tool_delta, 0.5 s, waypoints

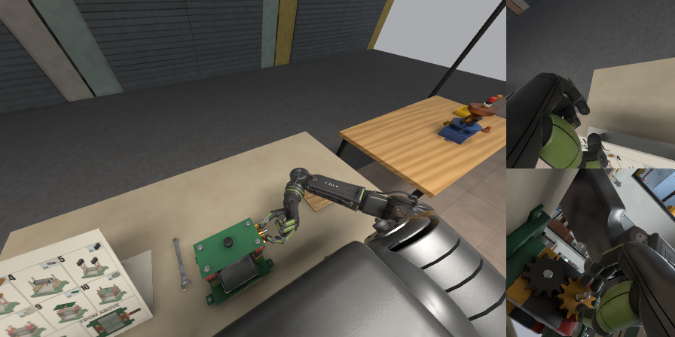R 39 496 206, -89 1 -45, 45 11 -89, 22, tips 15 28 124, 24 65 125, 6 65 124, -10 40 66, -21 39 59. L -478 264 109, 0 100 0, 88 0 -47, 14, tips 17 -26 106, 17 -68 107, 6 -43 74, -10 -40 66, -21 -39 59. Base. Head -28 47. Camera 1423, 0 73 68, 100 0 0

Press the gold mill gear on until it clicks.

R500500510500500500505t500495502i500501501m500501501r500500500l500500500 L501501500t500500500i499500501m500500500r500500500l500500500 B500500500
